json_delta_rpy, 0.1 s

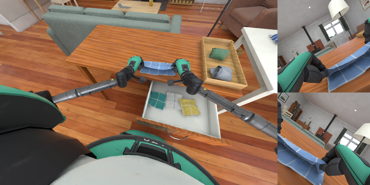R 593 -68 827, 58 26 -77, 75 21 63, 0, tips 15 41 125, 20 51 126, 4 47 126, -12 47 122, -27 49 109. L 564 127 830, 61 -21 -76, -78 1 -63, 0, tips 18 -43 124, 17 -53 126, 4 -46 124, -13 -47 122, -28 -49 109. Base. Head 15 54. Camera 122 19 1277, 46 15 -87, 26 -97 -3

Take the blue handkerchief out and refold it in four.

{"right": {"position": {"x": -3.0, "y": 0.2, "z": -2.4}, "rotation": {"roll": 0.2, "pitch": -1.0, "yaw": 0.0}}, "left": {"position": {"x": -3.2, "y": -0.3, "z": -2.4}, "rotation": {"roll": -0.3, "pitch": -0.8, "yaw": -0.1}}}
